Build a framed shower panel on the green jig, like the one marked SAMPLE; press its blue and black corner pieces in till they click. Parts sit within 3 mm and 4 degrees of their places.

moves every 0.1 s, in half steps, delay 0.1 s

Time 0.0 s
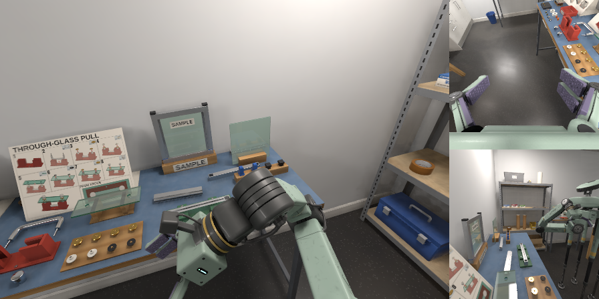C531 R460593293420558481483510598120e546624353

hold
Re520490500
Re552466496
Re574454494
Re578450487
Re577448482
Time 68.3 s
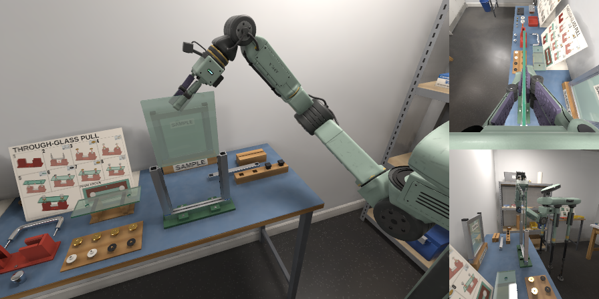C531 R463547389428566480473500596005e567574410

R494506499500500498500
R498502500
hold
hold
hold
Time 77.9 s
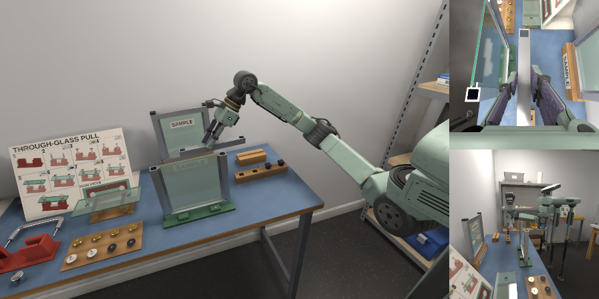C531 R476592414443580483472500596024e584601429

R448448421e440458462
R448458421
R451476425
R461492437
R474510458
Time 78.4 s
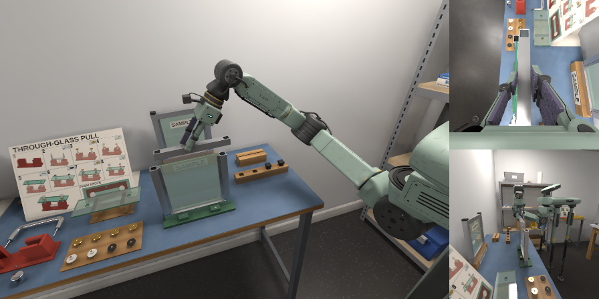C531 R462582392442580484473500596024e567589418

R485518475
R494514491
R498504498
hold
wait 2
R500500498
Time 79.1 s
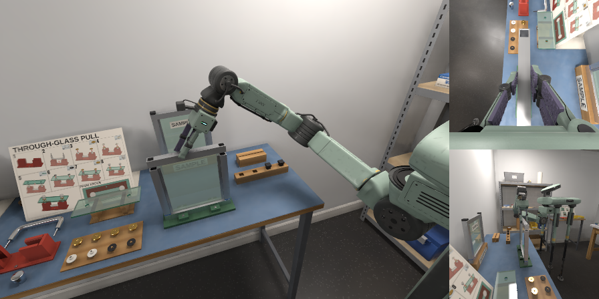C531 R460585388442580484473500596024e565590417

R500502498
R502506498
R502508500
R500510500
R500510500
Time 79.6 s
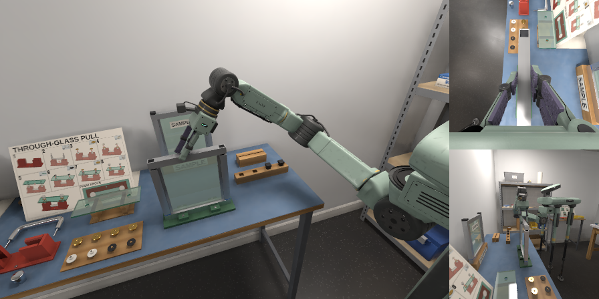C531 R460586388442580484473500596024e565591418

R500508500
hold
hold
R500502500500502500516
hold
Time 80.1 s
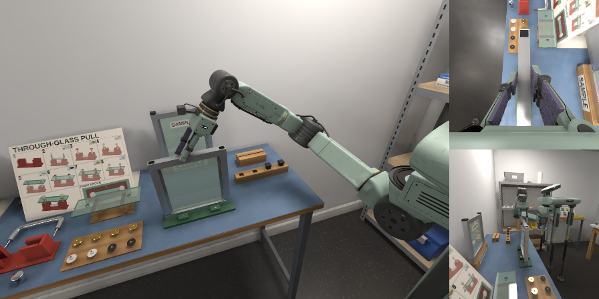C531 R460587388442580484473500596026e566592418

R500500500
hold
hold
hold
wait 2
R508466502
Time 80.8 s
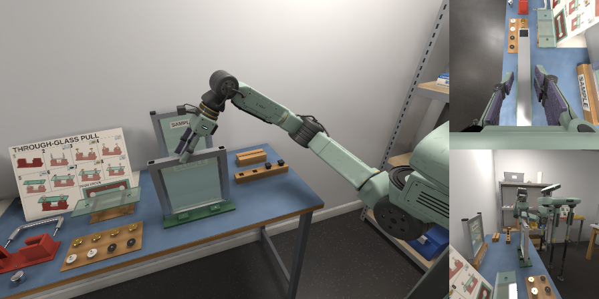C531 R460587388442580484474500597040e566592418

R517434509500500500506
R525436529
R530464557
R544488576500500498500
R560502579e547520532
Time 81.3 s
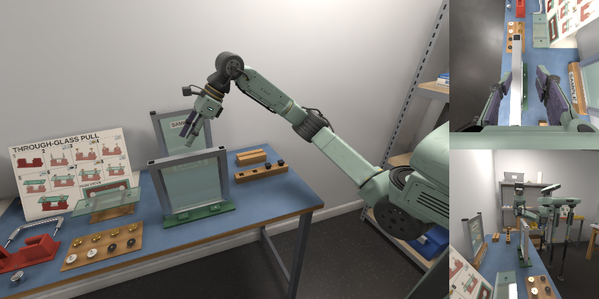C531 R467576399442580484474500597046e571586419

R571514575
R576524572
R578532568500500498500
R578536562
R580540560
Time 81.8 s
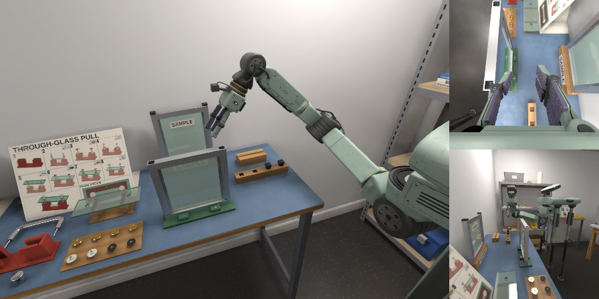C531 R485581416442580485474499597046e585593427

R583544557e568550526
R581546553e563552520
R580548550499498496500
R582550549
R583552547500500498500e593534504
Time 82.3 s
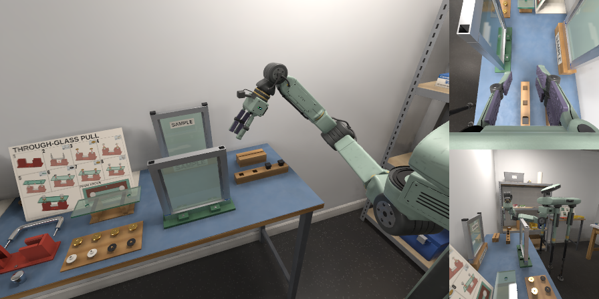C531 R507593430443581484473500596046e604607433

R583556543e592534500
R582556538e578544495
R581560536
R579562532
R579566524501500496500e581534479
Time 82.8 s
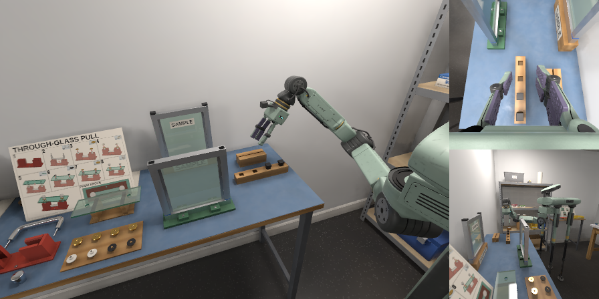C531 R532611442443581485474500597046e630622432

R575566515e583532473
R564558506
R551554498
R534540492
R522528490
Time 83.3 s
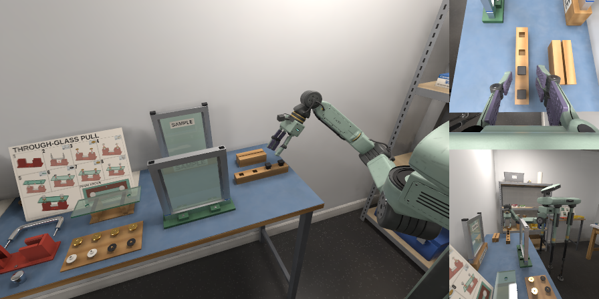C531 R547625443444581485474499597046e646633425

R509514494
hold
hold
R500500500
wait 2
R482526497
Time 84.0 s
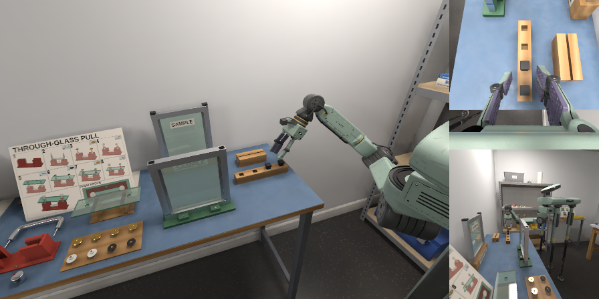C531 R548627442444582485474500597046e648634425

R465550491498500498500
R463554491
R475538493500500500500
R489520496
hold
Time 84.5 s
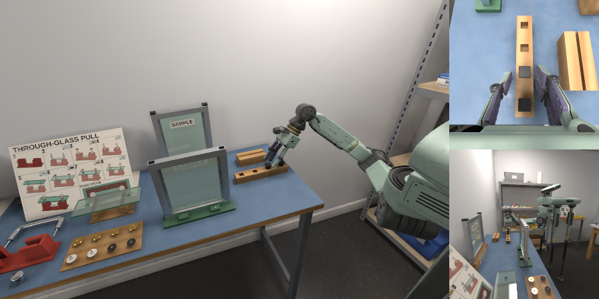C531 R542637441445582484474501596046e645639425

hold
R500500500500500500460
R500500500500500500460
R500500500500500500460
R500500502500500500460
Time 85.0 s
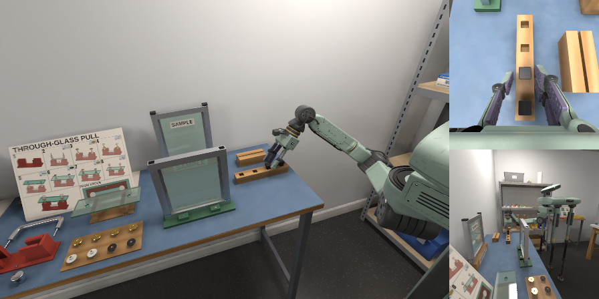C531 R541638440445582485474501596037e645640425

hold
R500500500
hold
hold
hold
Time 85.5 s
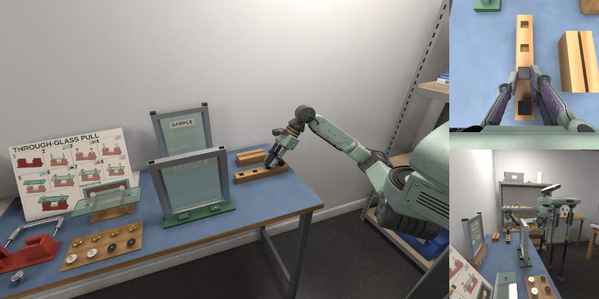C531 R541638440445582485474501596023e645640425

hold
R500464500
R498428498
R486408487
R472408476
R460406466
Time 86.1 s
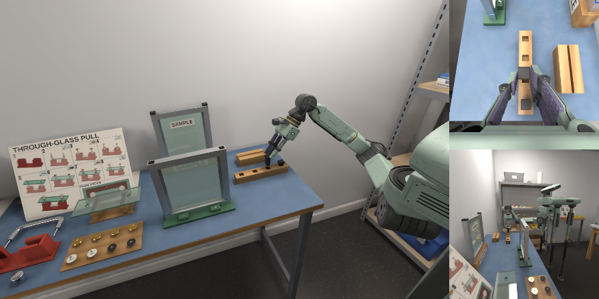C531 R538621438445582485474501596023e640627429

R455410461
R453416458
R450418454
R446420451
R444422450e438436502
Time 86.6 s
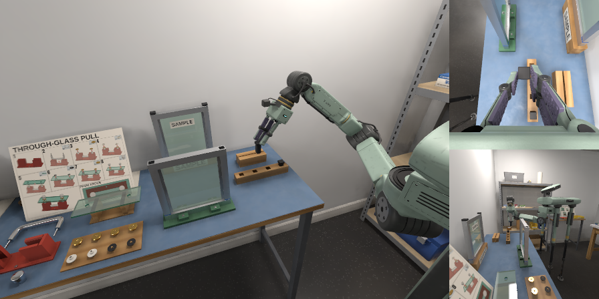C531 R527600427446582485474501596023e630611432

R441422448
R441428448
R439430445
R438434443
R436440441
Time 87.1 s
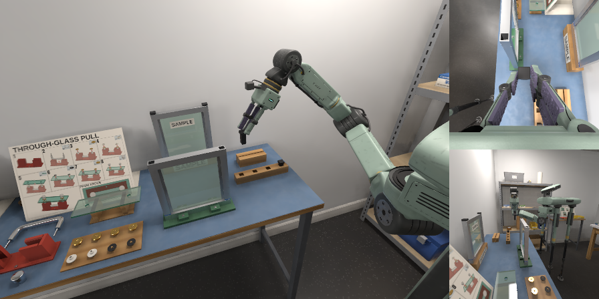C531 R509578412446582484474501596023e609588429

R436448443
R439464445
R450484456
R463504468
R478516479
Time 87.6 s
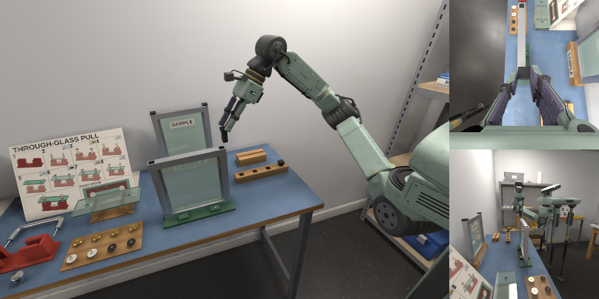C531 R495571399445582485474500596023e595579424

R492512490
R498504498
hold
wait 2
R500502500
R500506500
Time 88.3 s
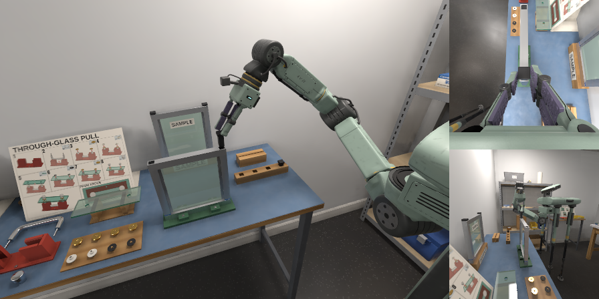C531 R494572397445582485474501596023e595579424

R500510500
R500510500
R500510500
R500512500
R502512500e497514506
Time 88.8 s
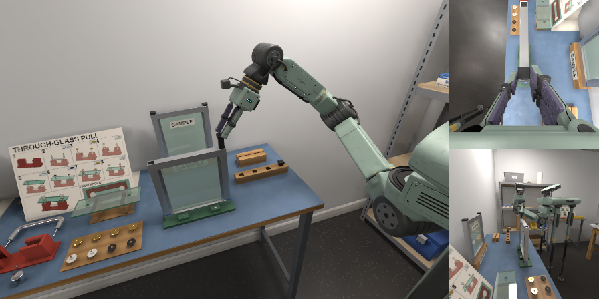C531 R493575397445582484474501596023e596581425

R502512500e497512506
R500512500
R500512500
R500512500
R500512500
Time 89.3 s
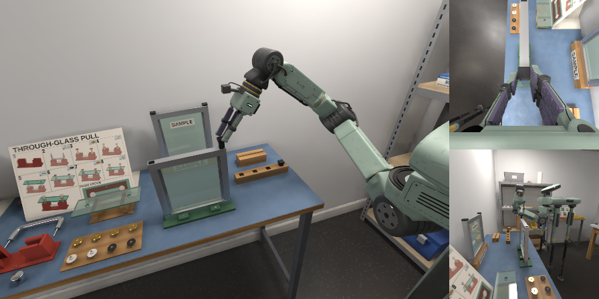C531 R494578397445582485474501596023e596583426

R500512500
R500510500
R500512500500498500500
R500512500
R500512500
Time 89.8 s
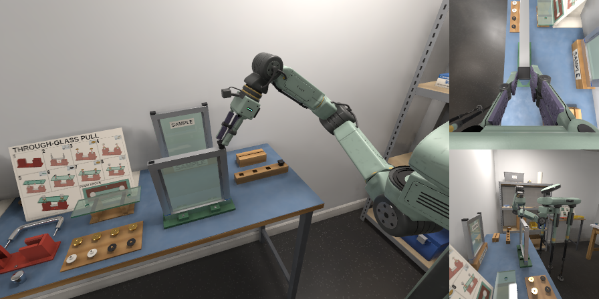C531 R494581397445582484473501596023e596585427

R500510500
R500510500
R500512502
R500512500
R500512500
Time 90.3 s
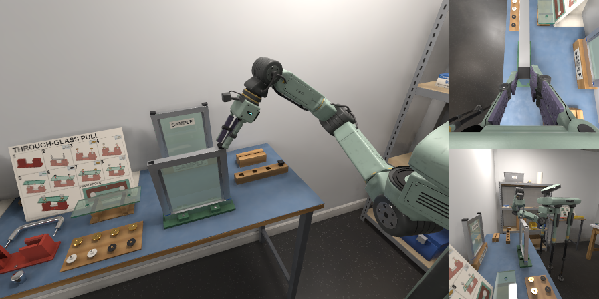C531 R494584398445582484473500596023e597587428

R498518500
R496522501
R496526501
R498502502500500500500
R498502502501500496500
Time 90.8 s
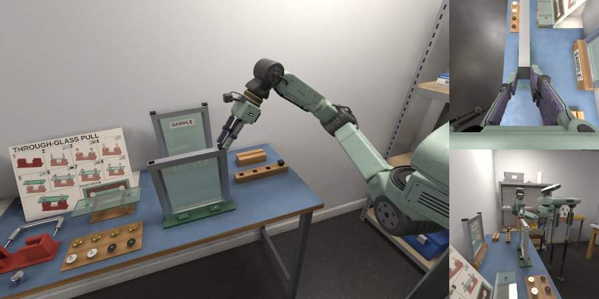C531 R494584397443581484473500596023e598588429

hold
hold
R500502500500500500500
hold
hold
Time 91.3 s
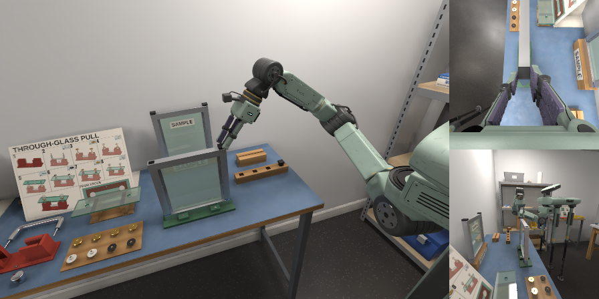C531 R494584397444581484473501596023e598588428

R500502500500500498500
R502500502500500498517
hold
hold
hold
hold
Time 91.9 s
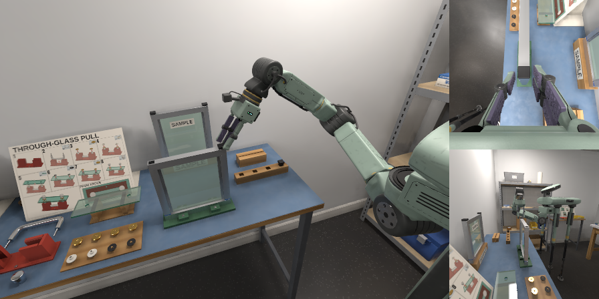C531 R494584398445582484473501596040e598587428

hold
R508474502
R521452506500500500506
R541464522
R555496539
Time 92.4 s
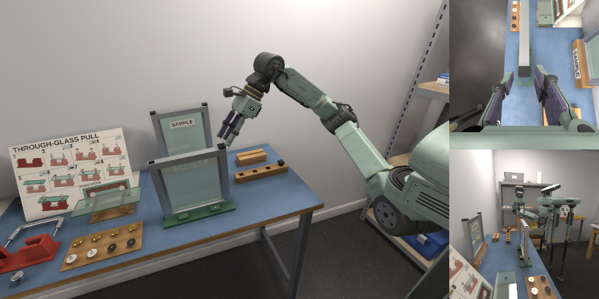C531 R497578399445582484473500596044e600585427

R569522552500500502500
R579534556
R582540559
R578544558
R577548556500500500500e566562507
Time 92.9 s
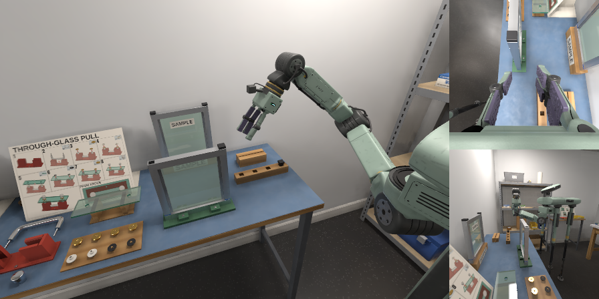C531 R517585413444581484473500596047e620597432

R579550556
R578552558
R575552555
R573556553
R575558553500500500500e569550481
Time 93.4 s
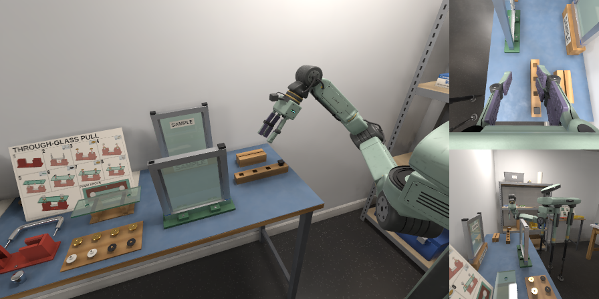C531 R535597426443581484473500596047e634611431

R573560553e575540472
R572562551e567544470
R568566548498500500500
R561568544
R550562538500500500500e544528472
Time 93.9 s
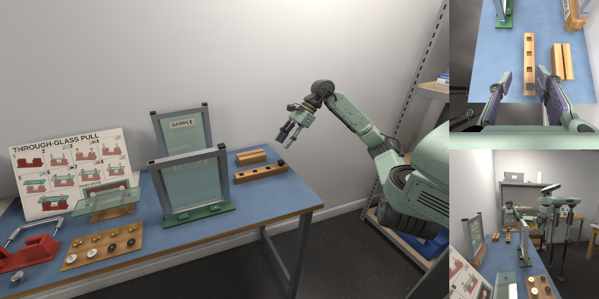C531 R555614440442580484473500596047e652626424

R537554528e544514472
R527540518e526516481
R514530511e512520488
R505518505e505510495
hold
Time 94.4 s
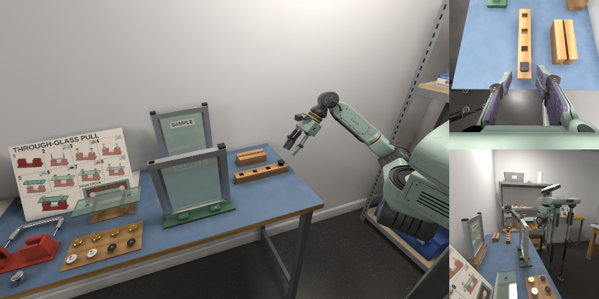C531 R564627447442580483473500596047e660633418

hold
hold
hold
R483526495
R465548489
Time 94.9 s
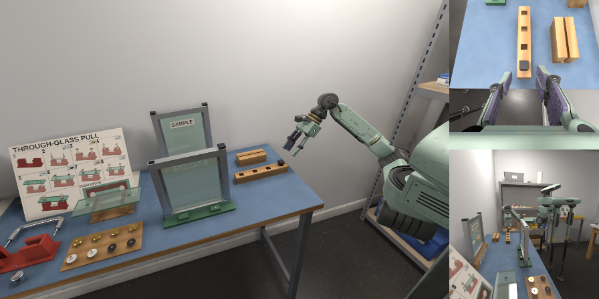C531 R564628447442580484473500596047e660633418

R463550489
R473538493
R487520495
hold
hold
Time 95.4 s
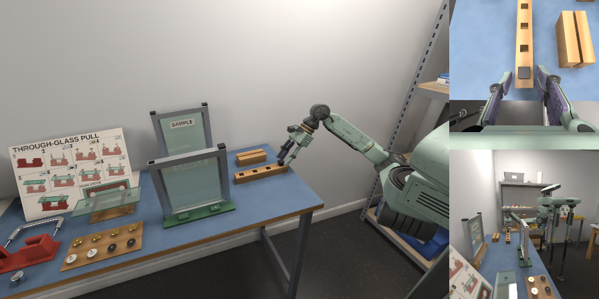C531 R557638445442580484473500596047e658639418

R500498500500502502460
R500500500500502500460
R500500500500500500460
R500500500500498500462
hold
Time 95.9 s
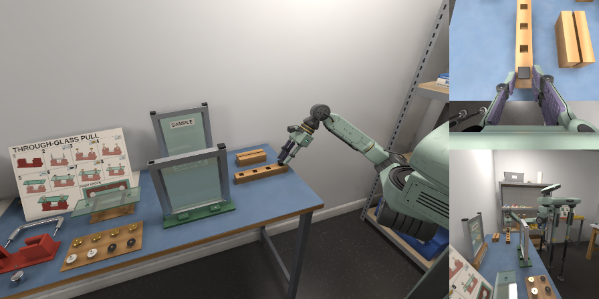C531 R557638445442580484473500596024e658639418

hold
hold
hold
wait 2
R500466500
R496430501
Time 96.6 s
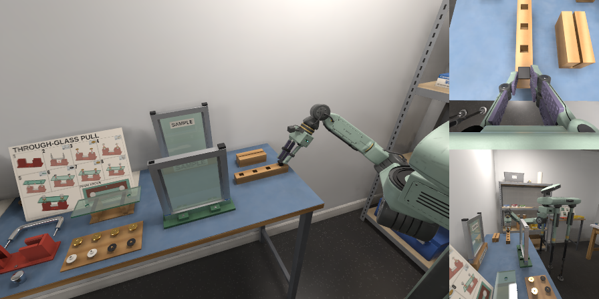C531 R557638445442580483473501596023e658637418

R471416504
R442422507
R420426501
R414430489
R414436479
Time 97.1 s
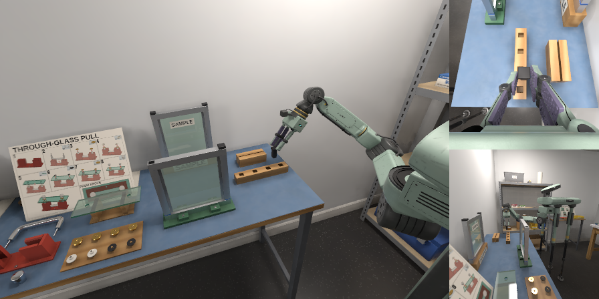C531 R544617446443580483473501596023e644619428

R412438473
R410442468
R409444466
R411446464
R410448460
